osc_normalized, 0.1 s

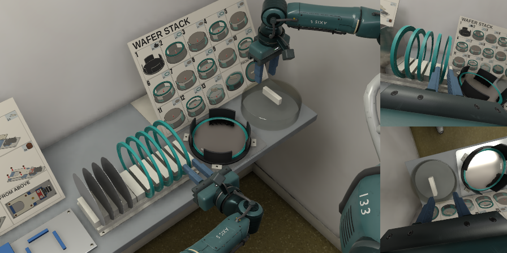R 535 -333 1041, 1 1 -100, 24 97 1, 44. L 531 15 979, 96 -24 -12, -25 -97 0, 18. Base. Camera 83 564 1920, 42 -52 -74, -79 -61 -2

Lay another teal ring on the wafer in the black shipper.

[0.000, 0.000, 0.000, 0.000, 0.000, 0.000, 0.20, 0.013, -0.005, -0.002, 0.000, 0.000, 0.000, 0.67, 0.000, 0.000, 0.000]
